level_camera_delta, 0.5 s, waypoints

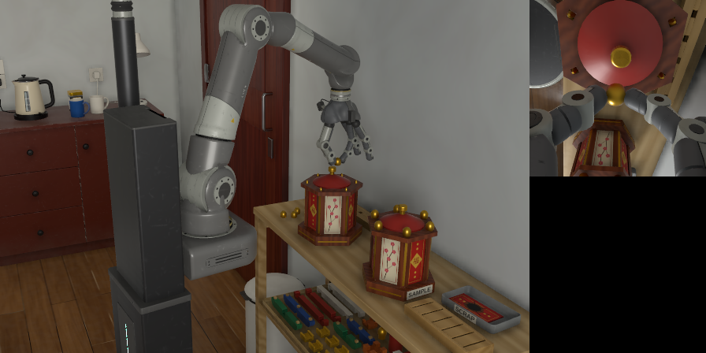R 219 561 1794, 0 100 0, 86 0 50, 16, tips 0 -23 176, 30 95 176, 0 16 178, -30 95 177. Base. Camera 826, 0 33 94, 100 0 0

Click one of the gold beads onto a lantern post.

R523539463500501500485t500507497i500500500m500489496r500500500 B500500500
